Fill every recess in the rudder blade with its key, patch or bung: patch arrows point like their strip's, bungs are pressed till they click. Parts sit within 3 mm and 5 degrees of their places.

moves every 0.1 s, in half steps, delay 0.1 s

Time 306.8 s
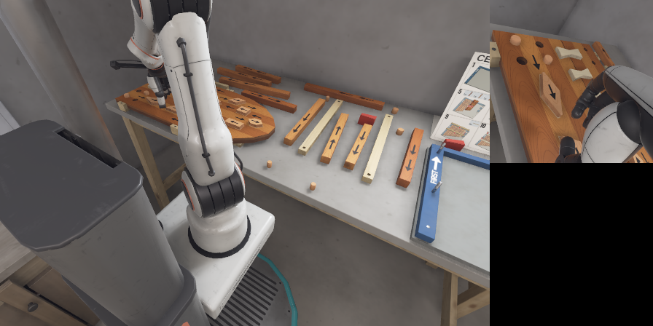C544 R419623466500600501485499599020t524538655i524595656m509562605r486557594l470556584e473515353

R580498451497482499500
R578498452499482498500
R574500452499482498500
R574500452497484499500
R571498452497484499500
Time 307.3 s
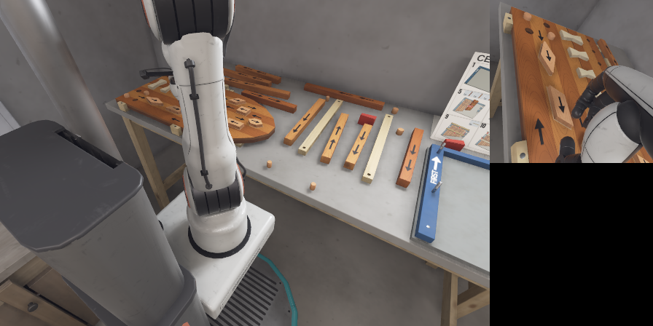C544 R440623452500600501468499595020t524538655i524595656m509562605r486557594l470556584e482513335

R573498451497482499500
R577500446497482499500
R580500444497482499500
R581500441496480498500
R582500440496480498500
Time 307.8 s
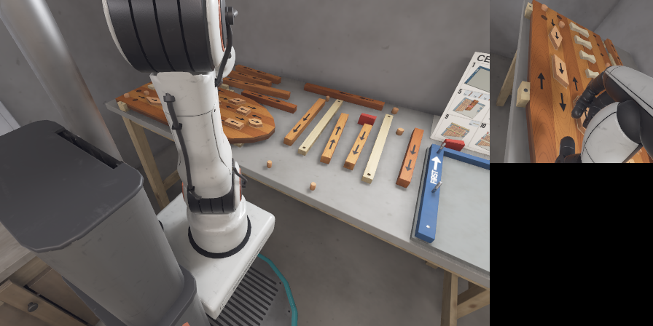C544 R461623438500600502452499588020t524538655i524595656m509562605r486557594l470556584e481516318

R584500439496480498500
R585500436494480499500
R585500433494480499500
R585502433494480499500
R585502433493480497500
